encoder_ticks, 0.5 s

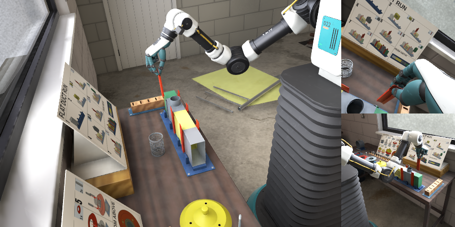R joints 43 22 97 28 -97 8, 588 -328 1042, 4 13 -99, 100 -1 4, 0, tips 15 42 124, 25 51 125, 6 52 124, -10 43 56, -22 41 51. Torso joints 353. Base. Camera 759 687 1521, -16 -81 -56, -96 26 -10
2533,2297,3153,2362,939,2142,0,15,42,124,25,51,125,6,52,124,-10,43,56,-22,41,51,353,0,0,2048

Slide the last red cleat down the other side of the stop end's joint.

2492,2293,3167,2345,965,2148,0,20,78,102,18,31,114,5,35,114,-10,43,56,-21,41,51,353,0,0,2048
